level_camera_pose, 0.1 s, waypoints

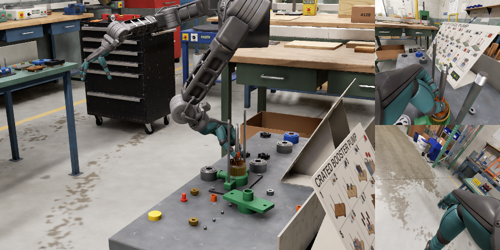R -413 455 2188, 0 100 0, -100 0 -4, 96, tips 15 -12 123, 21 106 124, 4 106 125, -13 107 122. L 141 554 1482, 50 80 -35, -58 0 -81, 6, tips 15 -29 124, 16 -56 125, 7 -45 63, -10 -42 56. Base. Camera 663, -1 30 95, 100 2 0
R397614797500600500400500496096t500500500i500500500m500500500r500500500 L535639620550580465442500419006t500500500i500500500m500500500r500500500 B500500500

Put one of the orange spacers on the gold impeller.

L535641620549580466442501418000t501488497i502511496
